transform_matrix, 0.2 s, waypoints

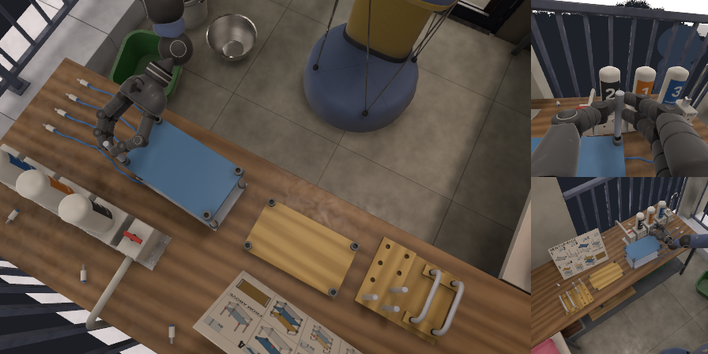R 1022 -381 259, 95 -14 -29, -15 -99 -1, 6, tips 0 -16 176, 15 12 178, -15 13 178. Base. Camera 1143 88 1112, -25 -14 -96, -48 88 0
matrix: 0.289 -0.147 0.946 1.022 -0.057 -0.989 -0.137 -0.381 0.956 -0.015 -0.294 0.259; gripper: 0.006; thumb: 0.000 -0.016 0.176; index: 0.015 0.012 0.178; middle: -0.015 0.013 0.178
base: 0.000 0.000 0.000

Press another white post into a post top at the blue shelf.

matrix: 0.288 -0.148 0.946 1.022 -0.058 -0.989 -0.137 -0.382 0.956 -0.015 -0.293 0.253; gripper: 0.000; thumb: 0.000 0.013 0.161; index: 0.015 -0.012 0.165; middle: -0.015 -0.013 0.165
